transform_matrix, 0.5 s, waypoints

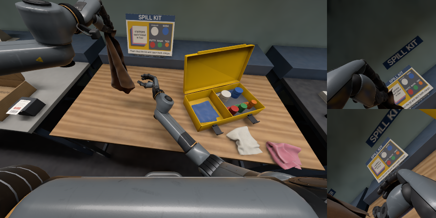R 628 129 233, 39 92 -5, 92 -39 0, 27, tips 17 25 123, 25 69 125, 6 68 124, -13 40 67. L 628 213 495, 66 -13 -74, -72 14 -67, 0, tips 16 -37 124, 24 -48 124, 6 -47 125, -14 -42 56. Base. Head 0 55. Camera 122 0 660, 57 0 -82, 0 -100 0
right matrix: 0.024 0.919 0.393 0.628 0.048 -0.394 0.918 0.129 0.999 -0.004 -0.053 0.233; gripper: 0.027; thumb: 0.017 0.025 0.123; index: 0.025 0.069 0.125; middle: 0.006 0.068 0.124; ring: -0.013 0.040 0.067
left matrix: -0.190 -0.725 0.662 0.628 -0.982 0.143 -0.125 0.213 -0.004 -0.674 -0.739 0.495; gripper: 0.000; thumb: 0.016 -0.037 0.124; index: 0.024 -0.048 0.124; middle: 0.006 -0.047 0.125; ring: -0.014 -0.042 0.056
base: 0.000 0.000 0.000
head: 0.001 0.961

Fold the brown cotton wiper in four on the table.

right matrix: 0.059 0.908 0.415 0.643 0.122 -0.419 0.900 0.166 0.991 -0.002 -0.135 0.234
left thumb: 0.019 -0.057 0.116; index: 0.023 -0.039 0.121; middle: 0.006 -0.040 0.121; ring: -0.013 -0.042 0.057
